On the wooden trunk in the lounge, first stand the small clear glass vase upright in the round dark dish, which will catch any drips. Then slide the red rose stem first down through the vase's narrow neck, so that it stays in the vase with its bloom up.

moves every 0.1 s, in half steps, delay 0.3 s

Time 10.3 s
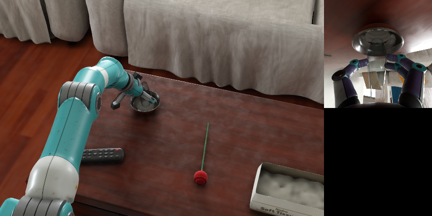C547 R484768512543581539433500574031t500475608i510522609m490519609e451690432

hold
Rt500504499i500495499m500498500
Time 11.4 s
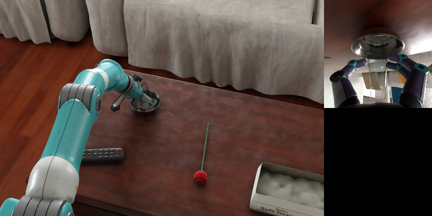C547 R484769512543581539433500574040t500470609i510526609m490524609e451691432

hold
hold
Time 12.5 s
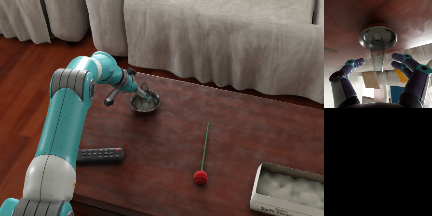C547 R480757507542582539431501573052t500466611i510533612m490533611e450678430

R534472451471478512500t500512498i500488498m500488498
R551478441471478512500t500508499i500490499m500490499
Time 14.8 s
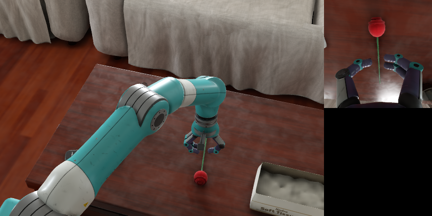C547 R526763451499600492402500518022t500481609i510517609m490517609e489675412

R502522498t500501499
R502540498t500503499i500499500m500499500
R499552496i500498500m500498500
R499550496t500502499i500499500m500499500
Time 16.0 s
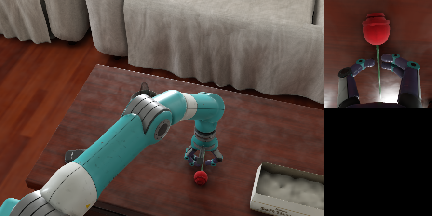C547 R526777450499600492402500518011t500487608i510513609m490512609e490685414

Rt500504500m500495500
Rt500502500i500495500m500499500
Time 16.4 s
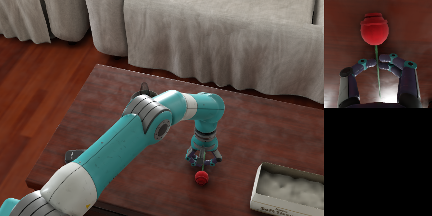C547 R526777450499600492402500518002t500491608i510507609m490506609e490685414

Rt500504497i500499498m500496497
Rm500496498
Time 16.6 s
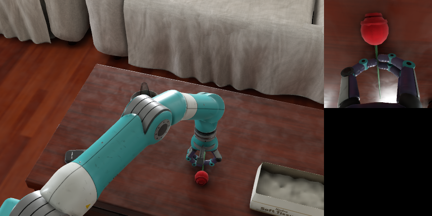C547 R526777450499600492402500518000t500491609i510506609m490506610e490685414

R500494500i500497499
R500486500t500502499i500498499m500497499
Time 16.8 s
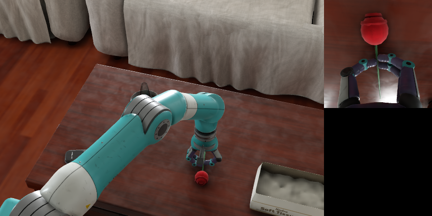C547 R526777450499600492402500518001t500491608i510506609m490506609e490685414

R500468500
R498448502500496498500t500503499i500497499
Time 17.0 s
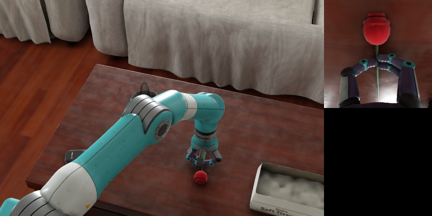C547 R526777450499600492402500518000t500492608i510506608m490505609e490685414

R497424506497484488500t500503498m500497498
R491408509493468475500
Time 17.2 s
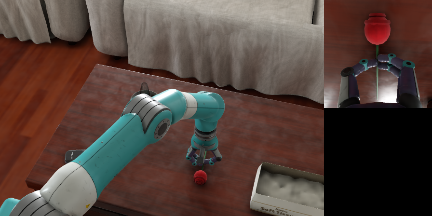C547 R526776450499600492402500518000t500492608i510506609m490505609e490684413

R488408514492458467500
R484414518489452463500
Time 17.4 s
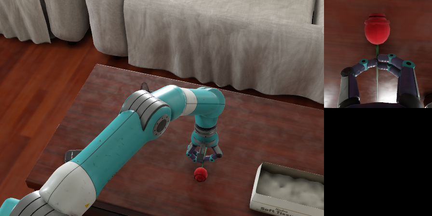C547 R526771450499600492401501517000t500492608i510506609m490505609e489679413

R483422522485450462500
R479428525485450462500
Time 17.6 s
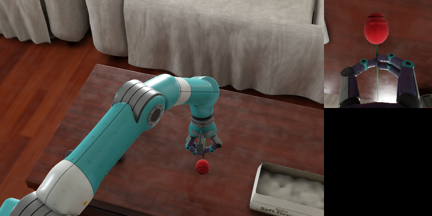C547 R526761451509599490401510506000t500492608i510505609m490505609e485670413

R477434527483450464500
R474436532481450464500
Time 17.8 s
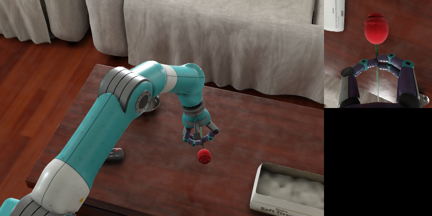C547 R524752453524597490403523488000t500492608i510505609m490505609e479662413

R472438536479452462500
R471440540479452462500
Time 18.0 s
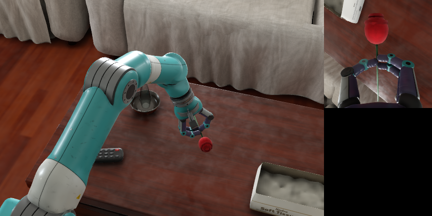C547 R522744456539591491412535469000t500492608i510505609m490505609e473656413

R467444544477454461500
R466446547475454461500
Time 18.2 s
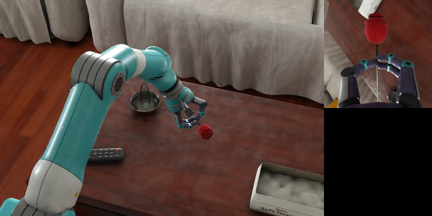C547 R520737459552585494424543451000t500492608i510505609m490505609e467652413

R462448551475456461500
R461450555477456459500
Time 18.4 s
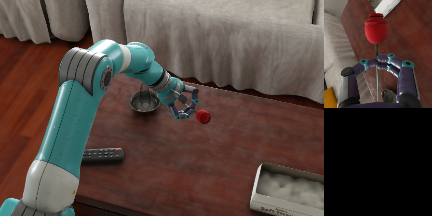C547 R517730463564577498441548435000t500492608i510505609m490505609e462649414

R457452560476456457500
R454454564476458457500
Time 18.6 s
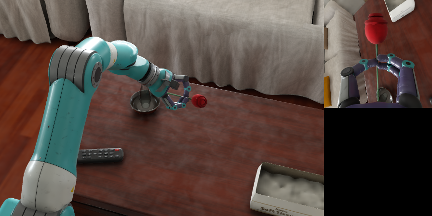C547 R514724468575566503460549422000t500492608i510505609m490505609e457649414

R450458569476462455500
R449464573478464454500
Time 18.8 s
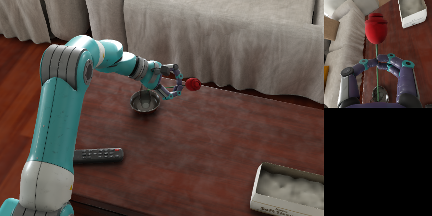C547 R510718474583555511481545413000t500492608i510505609m490505609e452649416

R449470575480466452500t500504498i500497498m500497499
R447476577482468452500
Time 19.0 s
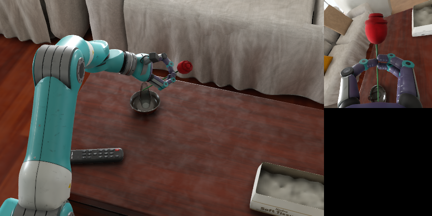C547 R505713481588543519501539408000t500492608i510505609m490505609e448650417

R448486579484472454500
R449496575488476455500
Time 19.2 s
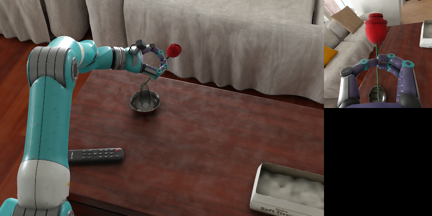C547 R498708491591527531523526406000t500492608i510505609m490505609e443655421

R463504557492482467500
R476508537495488478500
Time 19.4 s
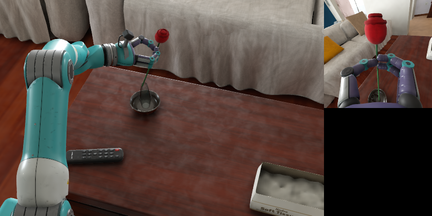C547 R494705498591517537534517408000t500492608i510505609m490505609e442658423

R490506517498494488500
hold
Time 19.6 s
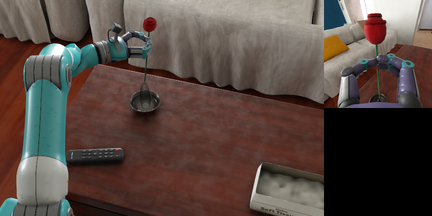C547 R487705508589502546546504411000t500492608i510505609m490505609e438668428

hold
hold
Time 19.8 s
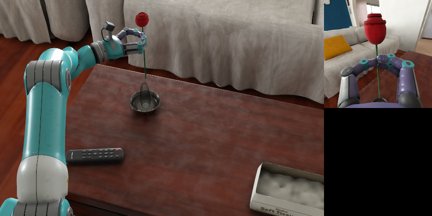C547 R485705511587498548548500412000t500492608i510505609m490505609e438669428

hold
hold
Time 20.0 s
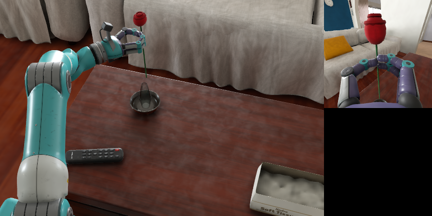C547 R485705511587496549549499413000t500492608i510505609m490505609e438671429

hold
R498500498500500502500
R496504497m500496498
R498510496499500504500
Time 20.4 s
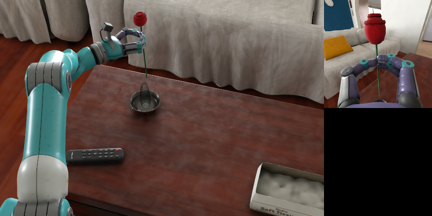C547 R485705511587496549549499413000t500492608i510505609m490505609e438671429

R498516496497500506500
R500514498
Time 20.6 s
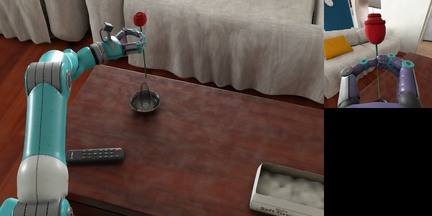C547 R484705511587497549549500413000t500492608i510505609m490505609e438670429

R500510500
R500506500
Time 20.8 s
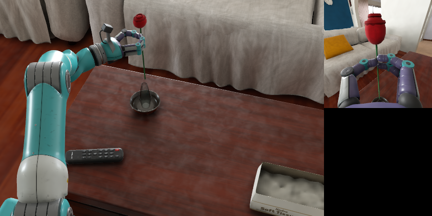C547 R484707511587498549549500413000t500492608i510505609m490505609e438670429

hold
hold
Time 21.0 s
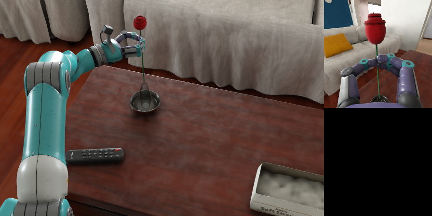C547 R484708510587500549549500413000t500492608i510505609m490504609e438670429

hold
hold
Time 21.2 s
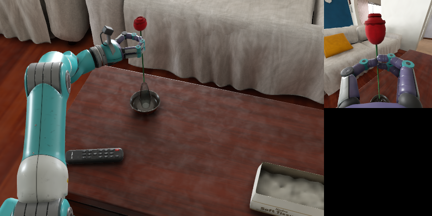C547 R484709510587500549549500413000t500492608i510505609m490504609e437671429

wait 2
R500504500
R500510500498500498500
R500516500
R500522500
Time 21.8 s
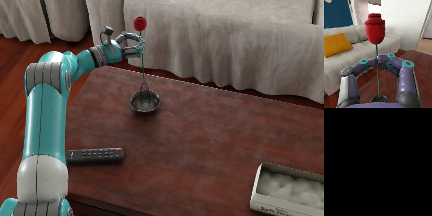C547 R484709510587500549549500413000t500492608i510505609m490504609e437671429

R500530500
R500540500
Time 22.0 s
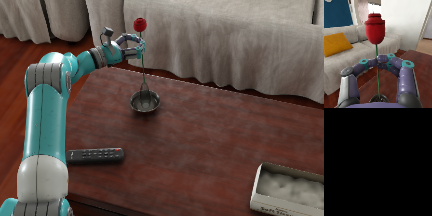C547 R484710510587500549549499413000t500492608i510505609m490504609e437671429

R500550500
R500560500
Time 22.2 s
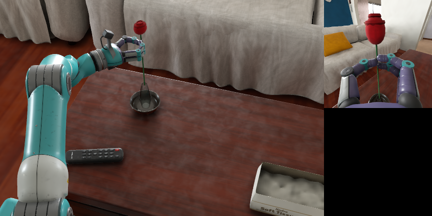C547 R484713510587500549549499413000t500492608i510505609m490504609e437673430

R500566500
R500564500
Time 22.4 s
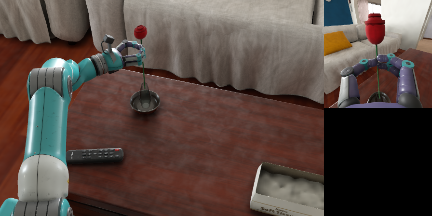C547 R484717510587500549549499413000t500492608i510505609m490504609e437676430

R500550500
R500536500t500503499i500497498m500495497
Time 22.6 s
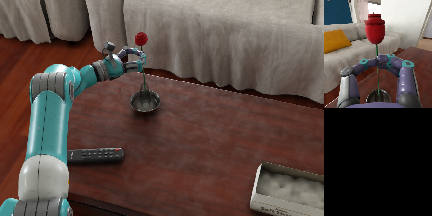C547 R484726510587500549549499413000t500492608i510505609m490504609e437684432

R500522500
R500512500
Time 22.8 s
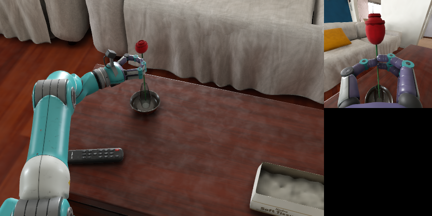C547 R484732510587500549549499413000t500492608i510505609m490504609e437689433

hold
hold
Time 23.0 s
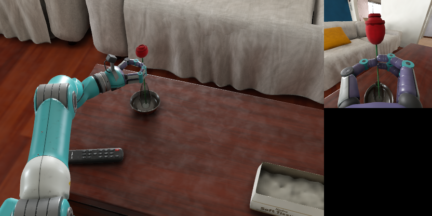C547 R484734510587500549549499413000t500492608i510505608m490504609e437691433

hold
Rt500502499i500498499m500498498
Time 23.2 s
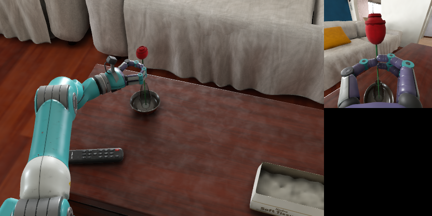C547 R484735510587500549549499413000t500492608i510505608m490504609e437692433

Rt500500499i500499500m500499500
Rt500498500i500502500m500502500
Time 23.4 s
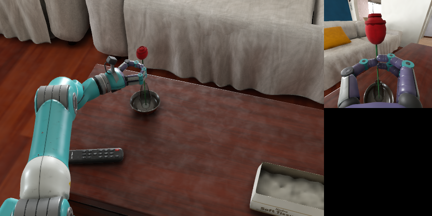C547 R484735510587500549549499413000t500492608i510505608m490504609e437692433

Rt500497500i500503500m500503500
Rt500495500i500505500m500505500
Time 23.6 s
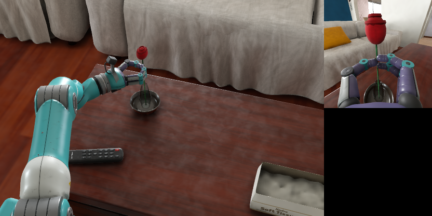C547 R484735510587500549549499413000t500492608i510505609m490504609e437692433

Rt500489500i500512500m500513500
Rt500482501i500518501m500520500
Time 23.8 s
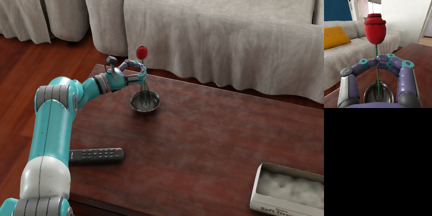C547 R484735510587500549549499413000t500491608i510506608m490505609e437692433

Rt500485501i500517501
hold
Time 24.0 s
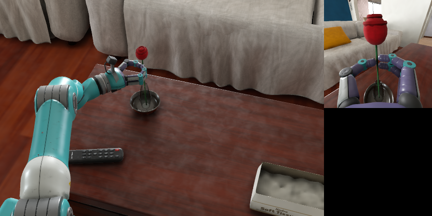C547 R484735510587500549549499413005t500489608i510508609m490507609e437692433

Ri500506500
hold
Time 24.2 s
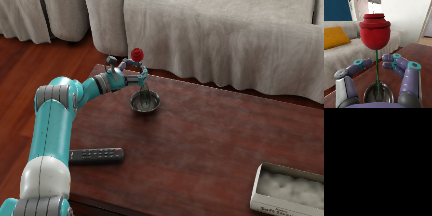C547 R484735510587500549549499413031t500476609i510520609m490521609e437692433

hold
Rt500500499
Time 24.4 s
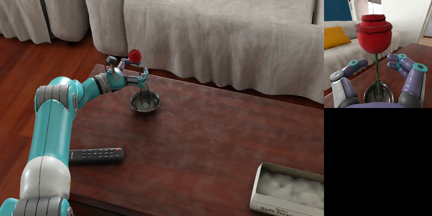C547 R484735510587500549549499413038t500473609i510525610m490525609e437692433

hold
R496500499t500495501i500507503m500507503
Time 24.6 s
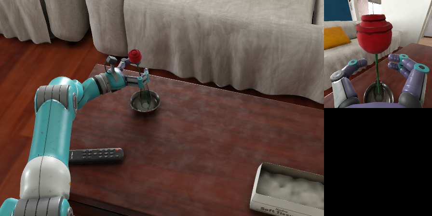C547 R484735510587500549549499413040t500472609i510526609m490526609e437692433

R489498495t500492504i500508504m500508504
R478496487
R463496478t500496503i500504502m500504502
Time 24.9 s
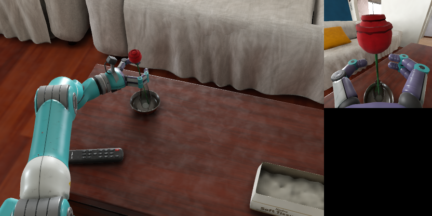C547 R484735510587500549549499413040t500472608i510526609m490527609e437692433

R450494470
R441492467
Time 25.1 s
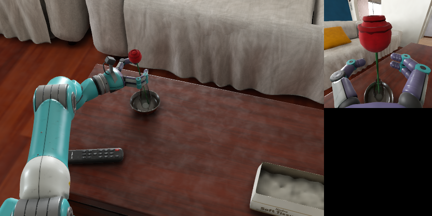C547 R483735510587500549549499413051t500467611i510532612m490532612e437691433

R439492465
R437492464
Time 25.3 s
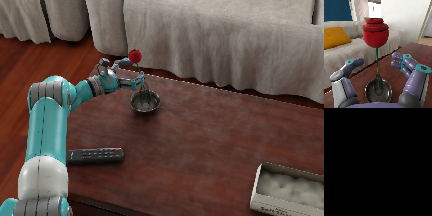C547 R478734507587500550550499413055t500465612i510534614m490534613e434689433

R443492467
R459494475
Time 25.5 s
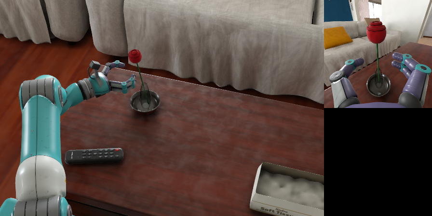C547 R471733503587500550550499413055t500465613i510534614m490535614e430686432

R476498487
hold
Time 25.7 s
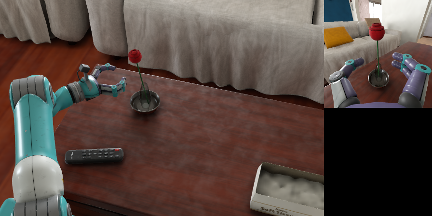C547 R463732499587500550550499413055t500465613i510534614m490535614e424682430

hold
hold
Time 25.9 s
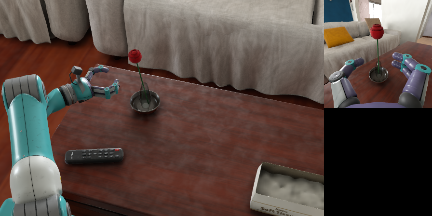C547 R461732497587500550550499413055t500465613i510534614m490535614e423681429

hold
hold
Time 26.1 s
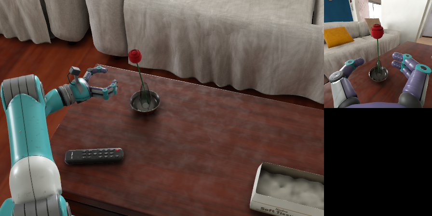C547 R460732497587500549549499413055t500465613i510534614m490535614e422681429

hold
hold
hold
R500500498
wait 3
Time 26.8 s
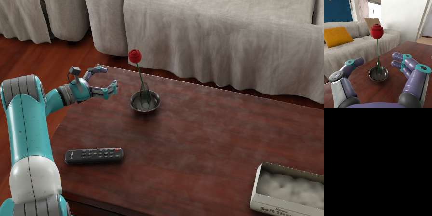C547 R460732497587500549549499413055t500465613i510534614m490535614e422681429

hold
hold
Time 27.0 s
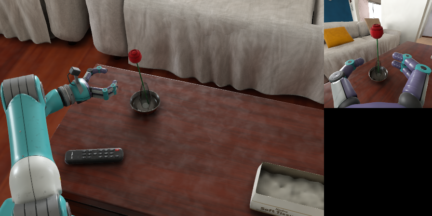C547 R460732497587500549549499413055t500465613i510534614m490535614e422681429

hold
hold
